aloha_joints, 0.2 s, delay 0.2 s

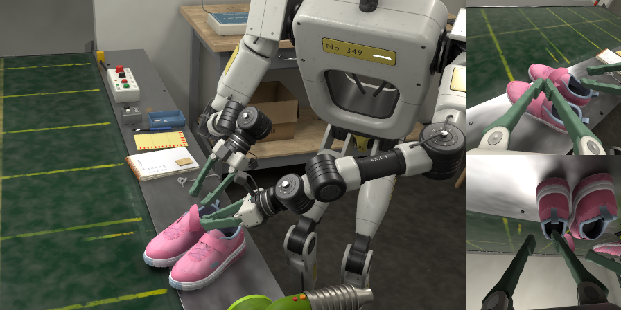R joints 44 21 -27 126 -35 -107 79, 559 -269 122, 60 -32 -74, 35 93 -11, 36. L joints 102 5 -89 62 -30 12 -117, 683 -182 144, 14 -83 -55, -99 -17 0, 0. Torso joints 418. Camera 1743 372 1011, -79 -37 -49, -45 89 5
[1.786, 0.091, -1.554, 1.076, -0.526, 0.204, -2.040, 0.00, 0.770, 0.367, -0.469, 2.197, -0.616, -1.871, 1.387, 0.29, 0.418]

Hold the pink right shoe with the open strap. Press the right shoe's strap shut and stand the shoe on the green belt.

[1.786, 0.091, -1.555, 1.075, -0.526, 0.205, -2.041, 0.00, 0.744, 0.326, -0.396, 2.076, -0.575, -1.797, 1.288, 0.29, 0.418]
